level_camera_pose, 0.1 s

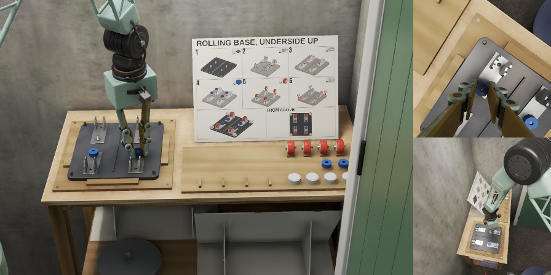R -216 1093 1491, 0 100 0, -89 0 -45, 24. Base. Camera 1145, -1 58 81, 100 2 0
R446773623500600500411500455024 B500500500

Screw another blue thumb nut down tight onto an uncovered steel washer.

R446773623500600500401500483015
